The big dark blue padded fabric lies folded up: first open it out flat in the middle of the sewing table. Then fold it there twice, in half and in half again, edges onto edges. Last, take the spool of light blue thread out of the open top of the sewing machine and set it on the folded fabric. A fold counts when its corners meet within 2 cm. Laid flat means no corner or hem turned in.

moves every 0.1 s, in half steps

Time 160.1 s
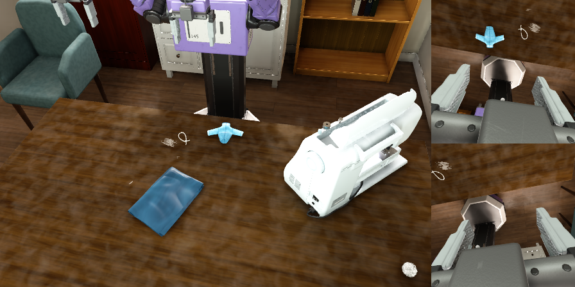C547 R384625501500600500403500524094e386607577 L478627466500600500403500524094e520611527

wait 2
R496506493500496506500
R490514482502488514500
R483524468504476526500
R475532450506464540500
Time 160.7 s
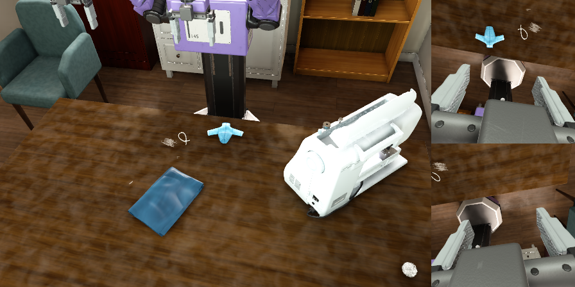C547 R383626499495600500402495519094e387607575 L478627466500600500403500524094e520611527

R470540431509452553500
R465546411514436565500e533514437
R467548391521422577500e539520426
R474550369531406587500e546528415
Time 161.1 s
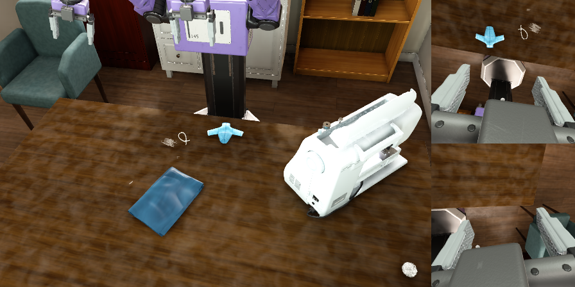C547 R378633488466594500406466490094e392608567 L478627466500600500403500524094e520611527

R491550343540390598500e556536409
R520550319552374606500e564548403
R562554293563360615500e573560398
R616564273575350623500e580574397
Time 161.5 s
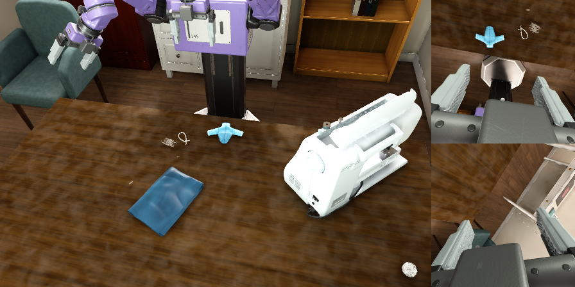C547 R378640464427567486456438435094e401614553 L478627466500600500403500524094e520611527

R683584262584340634500e590588399
R759612265589332645500e596602403
R843648288591324657500e603614414
R918682332584318665500e607624426
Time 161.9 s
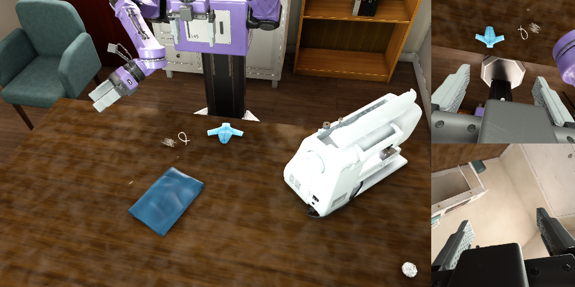C547 R409654429425526440557479420094e415628538 L478627466500600500403500524094e520611527

R964702395570318667500e608622444
R960688457545326656500e596610462
R900646501522342632500e575580480
R802588516505362604500e546544492
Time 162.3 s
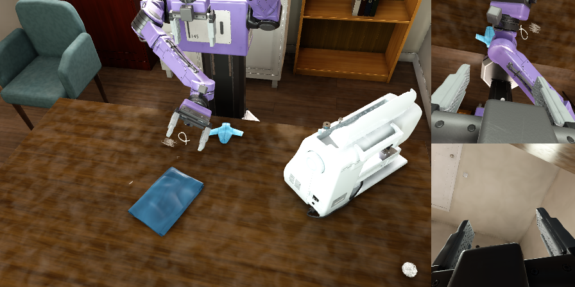C547 R474681416486512402581559496094e431645531 L478627466500600500403500524094e520611527

R700542515500384579500e521512497
R620518507502402570500e504490502
R570520508508416567500e501480504
R540540516514426575500e497482505
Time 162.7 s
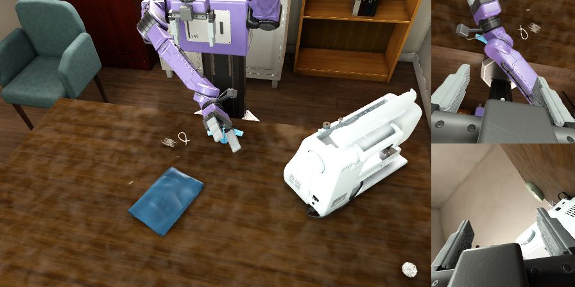C547 R500687418535516408543584532094e434646531 L478627466500600500403500524094e520611527

R515564527519432584500
R490582535524440593500
R462592538526448597500e508490503
R436592539527456598500e510492502
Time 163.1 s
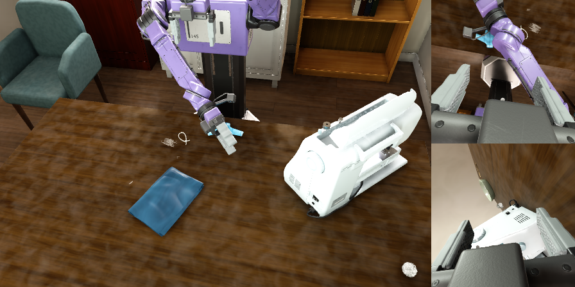C547 R501697422550545426490588546094e435644532 L478627466500600500403500524094e520611527

R409586536528466600500e508496503
R386574530527474598500e510496502
R372556526527482596500e513498502
R362536521523488591500e513496502
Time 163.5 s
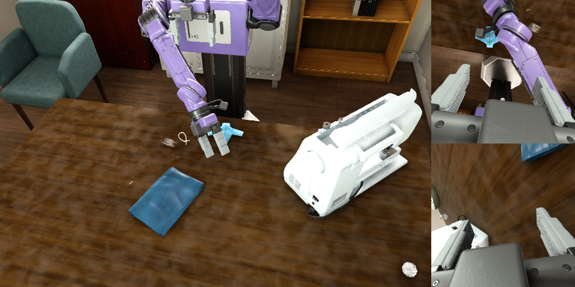C547 R487709427530574441443564551094e436643532 L478627466500600500403500524094e520611527

R361518520521494585500e511494504
R364502517518498579500e510496502
R373490515516502571500e510498502
R386482512512504563500e510498502
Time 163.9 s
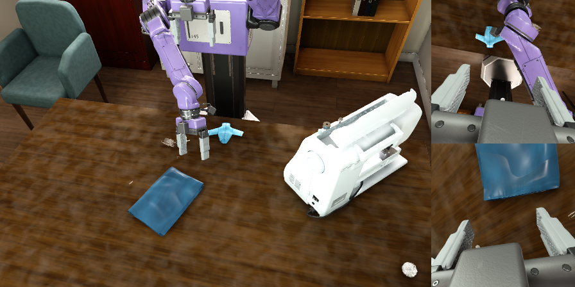C547 R466711429498586449421530554094e437642533 L478627466500600500403500524094e520611527

R401478511510504555500e507500499
R420474508508504546500
R437476507506504534500
R454482505504504526500
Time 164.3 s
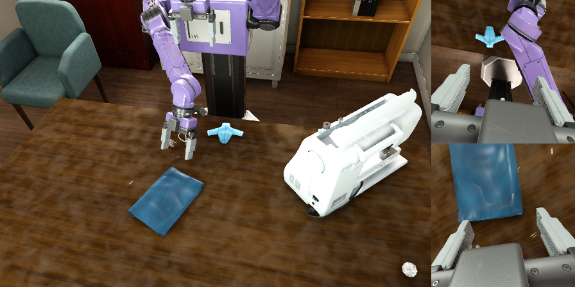C547 R453708430474584453417506556094e438642533 L478627466500600500403500524094e520611527

R471488504
hold
hold
hold
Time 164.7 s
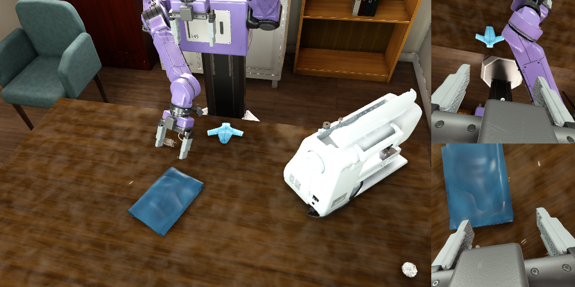C547 R449706431468583454418500557094e439642533 L478627466500600500403500524094e520611527

hold
R485534479487502500460e488522492
R472566461474502504460e481542487
R461592449466504503466e476564481
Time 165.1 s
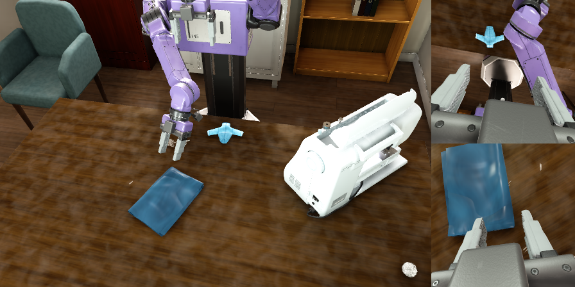C547 R447711428467579449418503558046e438644532 L478627466500600500403500524094e520611527

R465596451466502503500e480572480
R476582466e485564486
R489566481484500500500e491554489
R493552492
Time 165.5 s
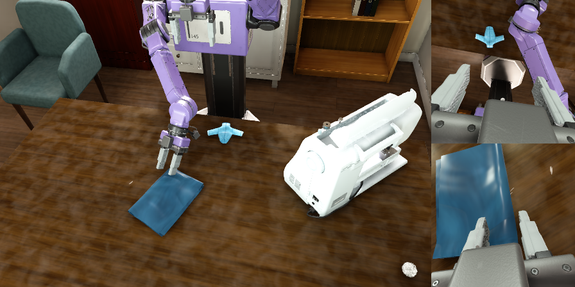C547 R443723423466572440419510558046e435654530 L478627466500600500403500524094e520611527

R497544497
R499532498
hold
hold
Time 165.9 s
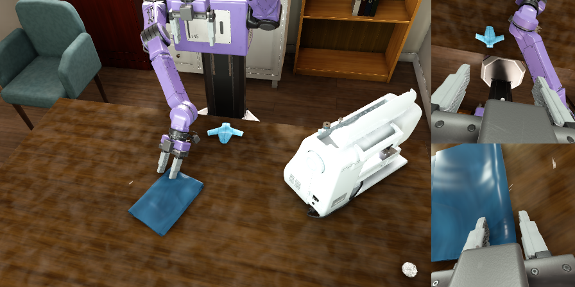C547 R443727422466571439419511558046e435657529 L478627466500600500403500524094e520611527

hold
hold
hold
R500504500503500500460
R500502500503500500460
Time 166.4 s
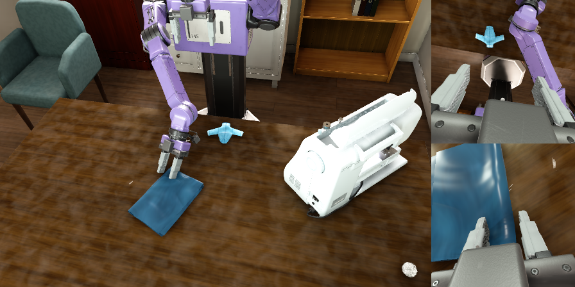C547 R443727422466571438419511557044e435658529 L478627466500600500403500524094e520611527

R500502500503500500460
R500506503503500500492
R501508502
hold
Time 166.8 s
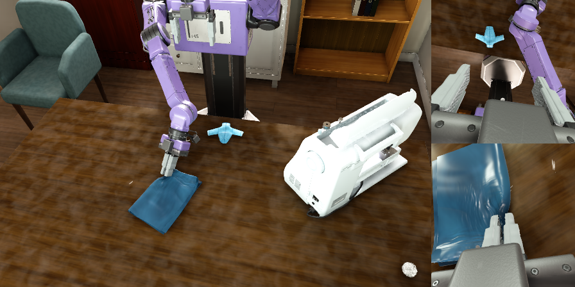C547 R443727422466571439419511558008e435657529 L478627466500600500403500524094e520611527

hold
hold
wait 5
R490508506509490489500 L507518499500504500460
R478508508517482480500 L514534498500508500460
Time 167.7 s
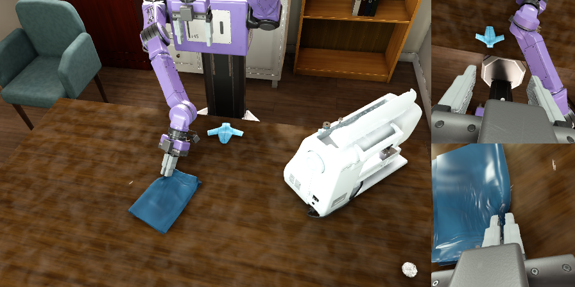C547 R442727422468572439418511556008e435657529 L478628466500600500403500525061e521611527

R468506512523474472500 L521550497500512500475
R464504513528470468500 L523556496500514500500
R462502514528468468500 L523558496500514500500
R458498515528468468500 L523560496500514500500
